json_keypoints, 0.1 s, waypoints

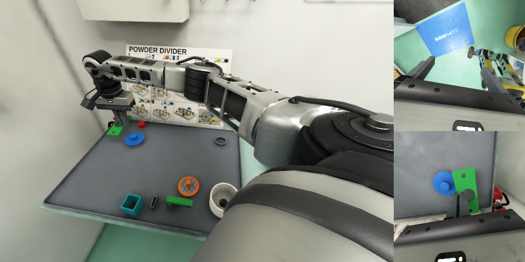R 587 -201 66, 1 -1 -100, 80 60 0, 3. L 215 440 197, 0 0 -100, 0 -100 0, 110. Base. Head -47 42. Camera 97 -61 420, 51 -55 -67, -73 -68 0
{"right": {"points": [586.0, -200.2, 186.2, 578.0, -207.9, 66.1, 596.3, -194.0, 66.2]}, "left": {"points": [215.5, 440.1, 317.3, 215.5, 375.1, 197.2, 215.4, 505.1, 197.3]}, "base": [0.0, 0.0, 0.000], "head": [-0.823, 0.732]}

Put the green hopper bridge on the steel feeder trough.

{"right": {"points": [513.5, -266.8, 204.2, 505.2, -272.4, 84.2, 521.2, -260.4, 84.2]}, "left": {"points": [215.4, 440.1, 317.5, 215.1, 374.9, 197.6, 215.3, 504.9, 197.4]}, "head": [-0.820, 0.731]}
